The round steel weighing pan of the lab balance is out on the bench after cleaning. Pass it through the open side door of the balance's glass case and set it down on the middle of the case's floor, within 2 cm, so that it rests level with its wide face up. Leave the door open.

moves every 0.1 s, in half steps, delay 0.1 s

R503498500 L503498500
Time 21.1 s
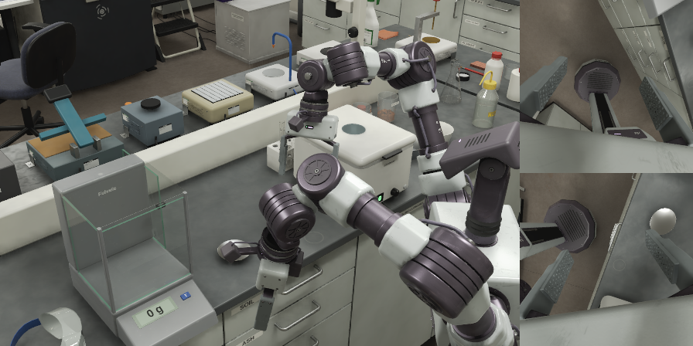C531 R527691565490596474405499530104e590640608 L503698470485597520516483597104e566641423

L503496500
R503492500e496492499 L503492500e497492503
R503484500e496484499 L503484500e496484502
R503474500e496476499 L503474500e496476502
R503468500e496468499 L503468500e496470502
R503460500e496460499 L503460500e496462502
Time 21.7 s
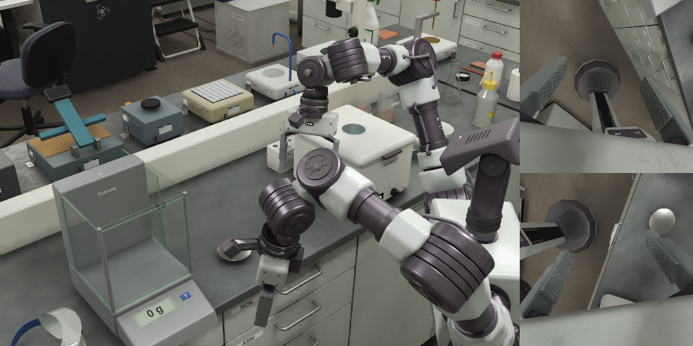C531 R527687565490596474405499530104e590635608 L503694470485597520516483597104e566636423

R503452500e497454497 L503454500e497456503
R503446500e498450493 L503446500e499452507
R503442500e498448487 L503442500e499450510
R503448500e498452493 L503448500e499452507
R501452498e497454495 L501450498e496454505
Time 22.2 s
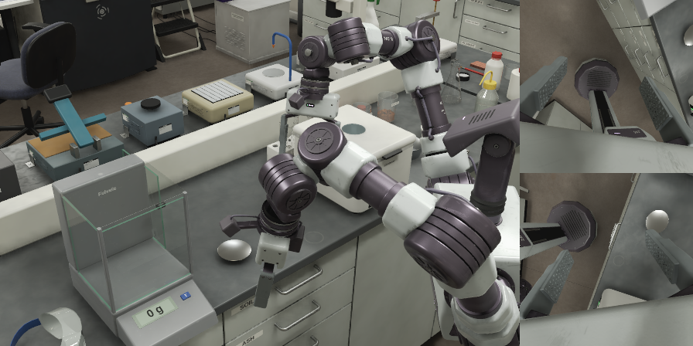C531 R527675565490596473405499530104e591623606 L503682470485597520517483597104e567624424

R501456498e497456497 L501456498e495456503
R501454498e497456497 L502454501e497456503
R503456500e496458502 L503458500e496456502
R503456500e494456500 L503454500e496456502
R503454500e496454499 L503452500e496454502
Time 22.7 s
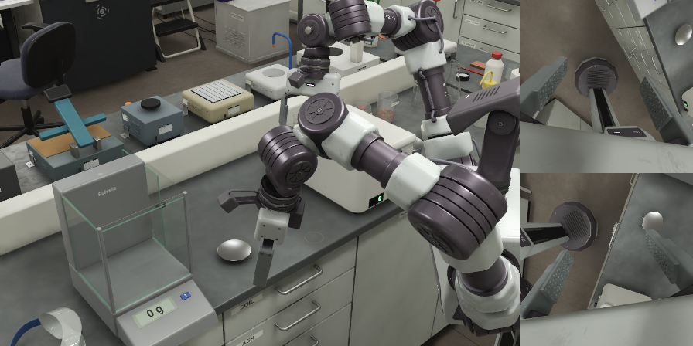C531 R527663565490596474405499530104e591612607 L502670470485597520516483597104e566613425

R503450500e495452496 L503450500e497454503
R503452500e496454499 L503454500e496456502
R503452500e497454497 L503452500e497454503
R503456500e496456499 L503456500e496456502
R503456500e496456499 L503456500e496456502
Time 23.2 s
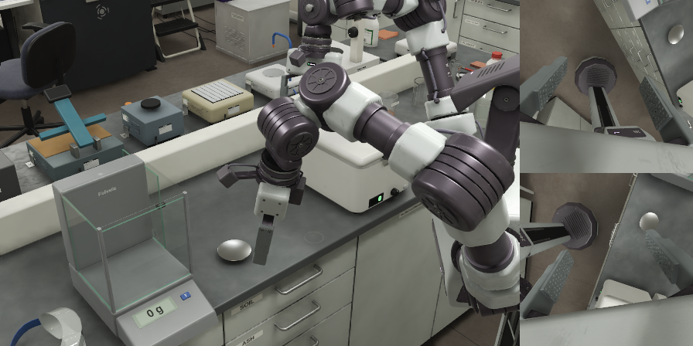C531 R527652565490596474405499530104e591600606 L502659470485597520516483597104e566601425

R503454500e496456499 L503454500e496456502
R503454500e496456499 L503454500e496456502
R503452500e497454497 L503452500e497454503
R503456500e496456499 L503456500e496456502
R503454500e497454497 L503452500e497456503
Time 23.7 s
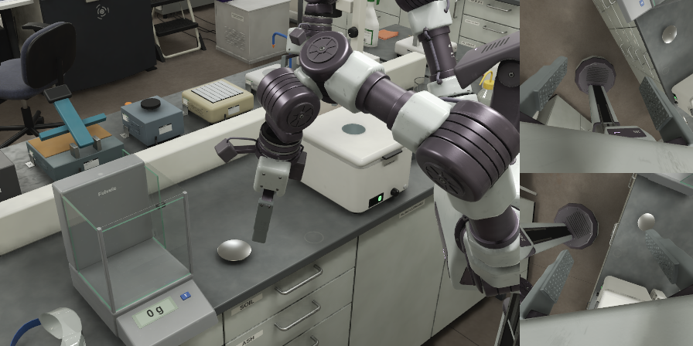C531 R527640565490596474405499530104e591589606 L502647470485597520516483597104e566590424

R503452500e497454497 L503452500e497454503
R503452500e497454497 L503452500e497454503
R504452498e496454499 L504454501e497454503
R504454498e494456500 L504454501e496456502
R503454500e496456499 L503452500e496456502
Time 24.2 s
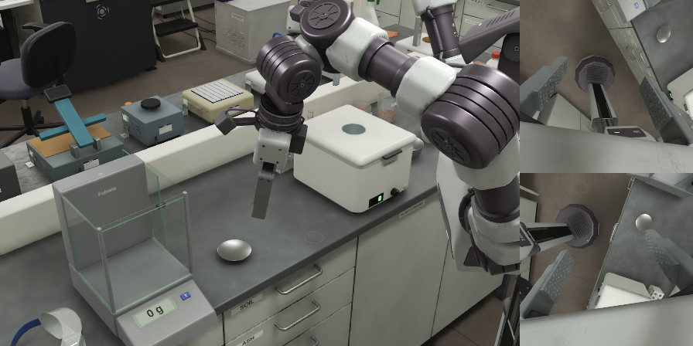C531 R527628565490596474405499530104e591577607 L502636470485597520516483597104e567578425

R503456500e496456499 L501454498e496456502
R503454500e497454497 L503454500e497456503
R503456500e496456499 L504456498e496456502
R503454500e495454496 L504454498e496456502
R503454500e496456499 L503454500e496456502
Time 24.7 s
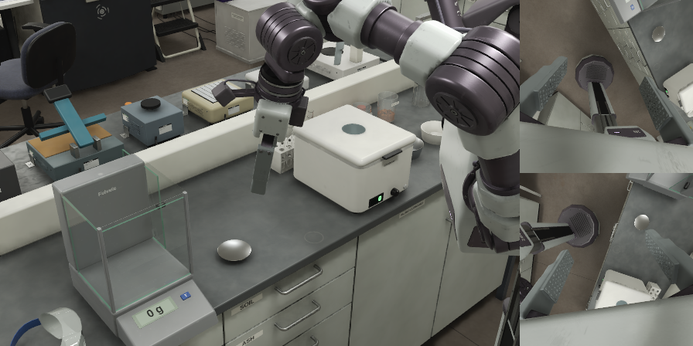C531 R527617565490596474405499530104e591566607 L502624470485597520516483597104e566567424

R503456500e494456500 L503456500e496456502
R503462500e493460505 L503462500e494458498
R503470500e492466509 L503470500e491464495
R504476498e493474505 L503476500e494474498
R503484500e494486500 L503484500e496486502
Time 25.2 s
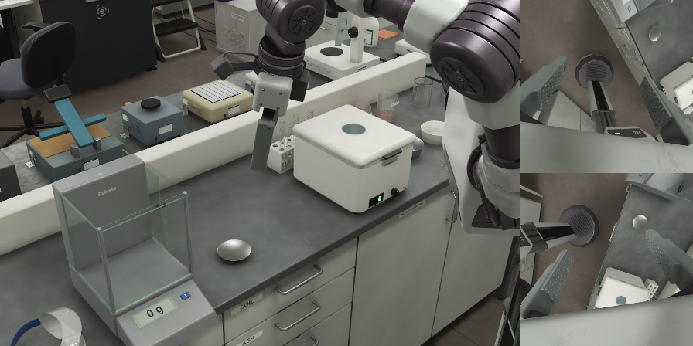C531 R527609565490596474405499530104e590557608 L503616470485597520516483597104e566559423

R503492500e497494497
Re498498496
hold
hold
hold
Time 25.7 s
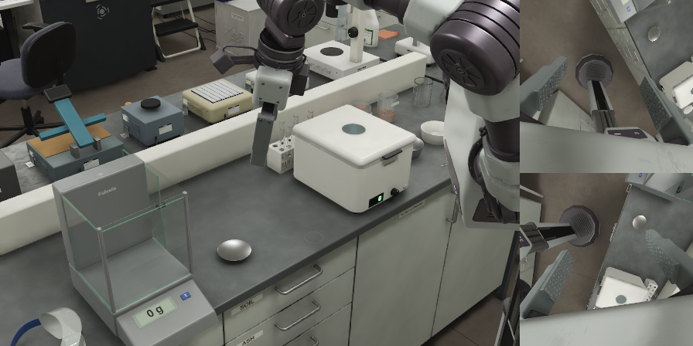C531 R527607565490596474405499530104e590555608 L502614470485597520516483597104e566557423

R504502498500500500478
R501518493496502499500
R498540485493506496500
R492566479487512494500
R488588474481516494500
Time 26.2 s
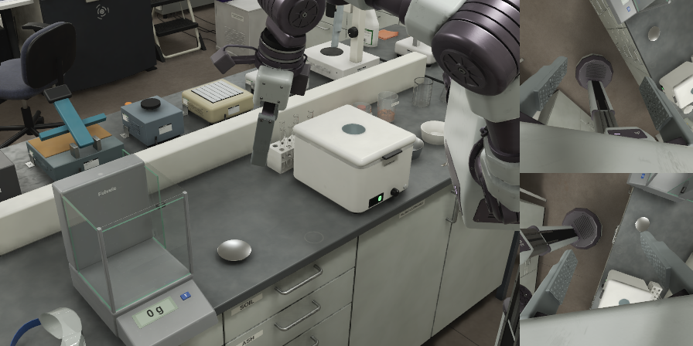C531 R526614562491595470406502534082e586561615 L503614470485597520516483597104e566557423

R485608471473524492500
R485620471468530491500
R484626473465534491500e472612577
R483624477465538491500e485610569
R485622481464542492500e494610561
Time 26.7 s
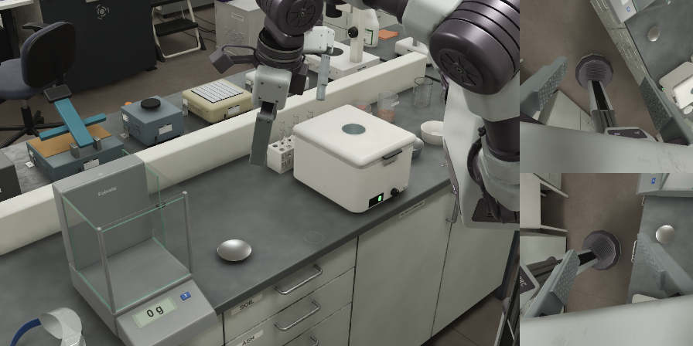C531 R521641556489587451416518552082e578581631 L502614471485597520516483597104e566557423

R485618487464542492500e504610556
R484614494466544494500e512604547
R483608501467544495500e518598540
R483602504469546496500
R485600508469548496500
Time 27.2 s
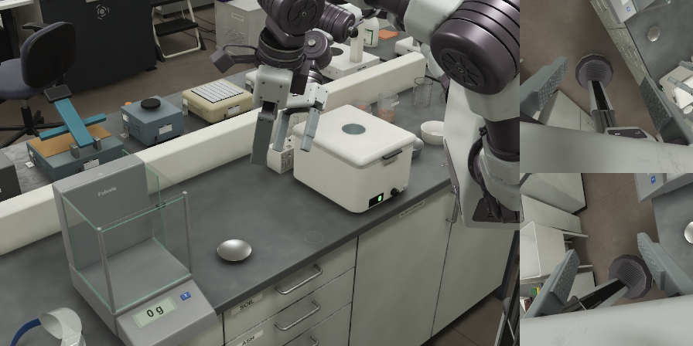C531 R516672554471570434444543571082e581612645 L502614470485597520516483597104e566557423

R484596512470548498500
R484592515472548499500
R484588518473548500500
R486582519472548502500
R485578524473548503500e507564501
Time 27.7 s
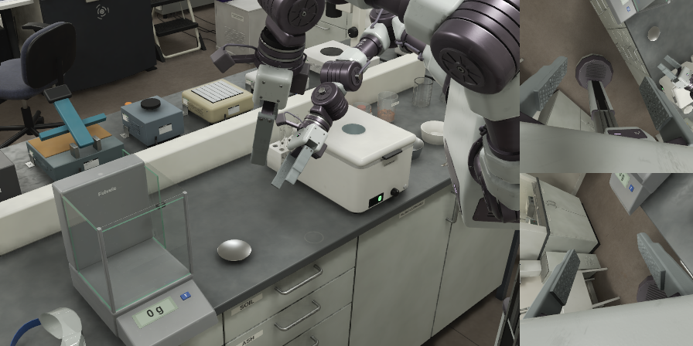C531 R511695558445554436475562574082e587631649 L503614471485597520516483597104e566557423

R486574525475548504500e498572493
R486572525473550506500e496586489
R486568528473550506500
R491564529474550509500
R491560529474550509500
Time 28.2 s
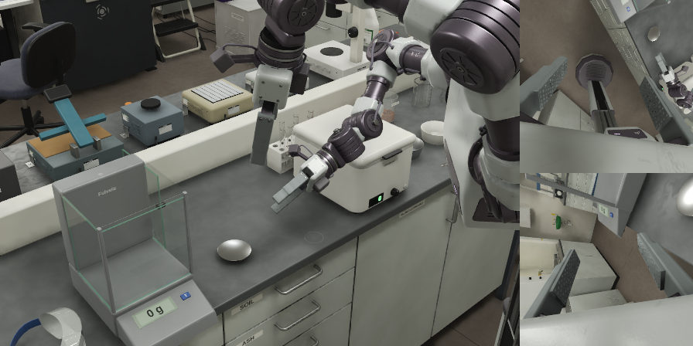C531 R507711564422540452500577564082e587647647 L502614471485597520516483597104e566557423

R492558527475548510500
R490552526474548512500
R493550526474548512500
R493546526472548513500e513616431
R494540524472546513500e529612427
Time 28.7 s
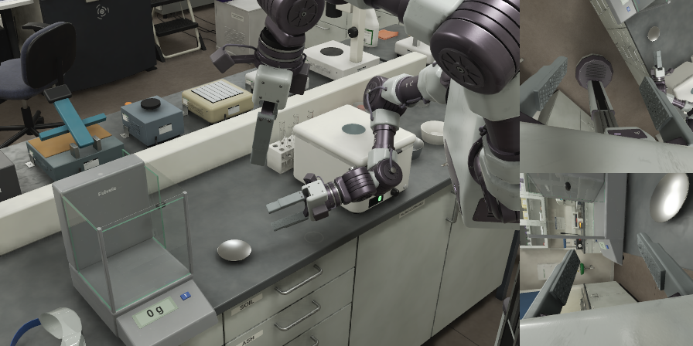C531 R505726571404523483515591538082e585679633 L502614470485597520516483597104e566557423

R499538523471546515500e542608422
R500536521471546515500e544602414
R500534521471546515500e544594408
R500526518475540513500e538576414
R502522513477534511500e530560423
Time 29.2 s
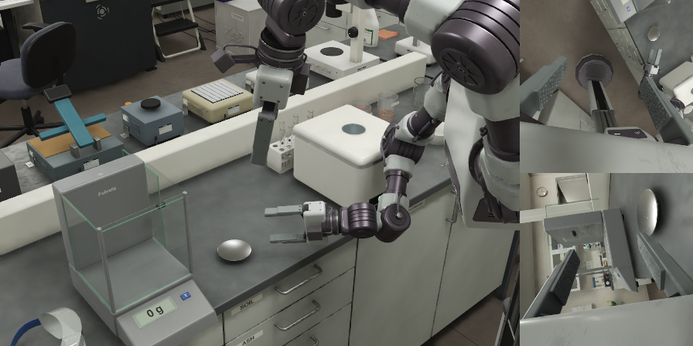C531 R504734577402512512513598511082e594698618 L503614470485597520516483597104e566557423

R502516510484526510500e521544436
R502510507488518508500e514530454
R502504504493510505500
hold
R503500500500502500500
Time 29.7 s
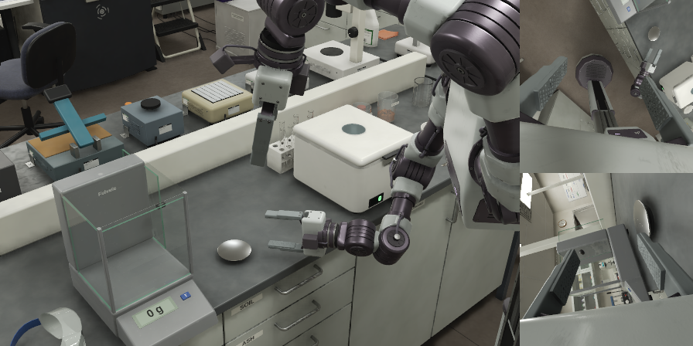C531 R504737578404508527508600498082e600708604 L502614470485597520516483597104e566557423

R503500500
hold
R502502501 L503502500
R502514501e499514502 L503514500e496516502
R503526500e499528502 L504528501e497530503
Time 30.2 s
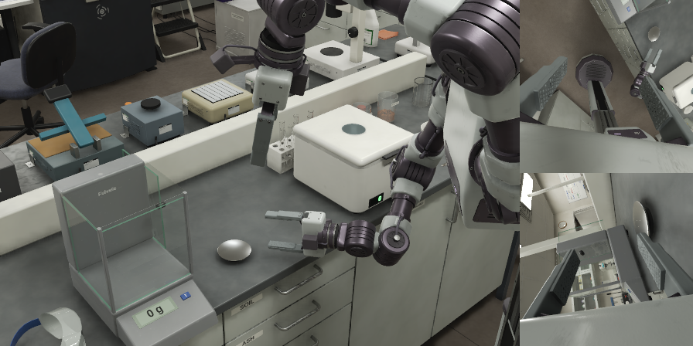C531 R504739579404508528508600498082e600709603 L502615470485597520516483597104e566558423

R503530500e499534502 L504530501e499534504
R501518498e499520502 L502518501e499520504
hold
R503498500
hold
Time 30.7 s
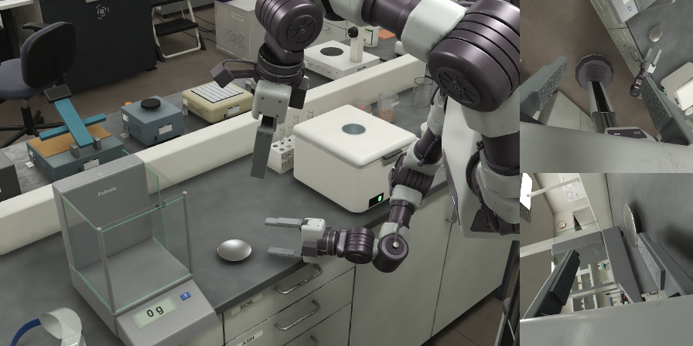C531 R504743578404508528508600498082e600714604 L502619470485597520516483597104e566562423

hold
hold
R500500500
R496500499
R493500499500502500500e502506491
R493502499e506508487
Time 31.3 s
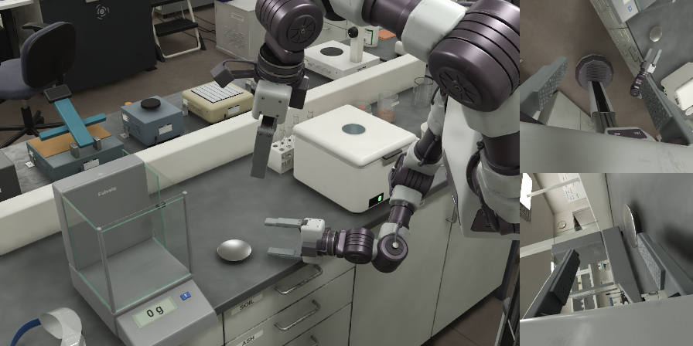C531 R503743578405508528508600498082e600714603 L502619470485597520516483597104e566562423

R494504498e509508487
R494502498500502500500e503506487
R491502498e502506486
R491502498e503506487
R493504499500502500500e505506486
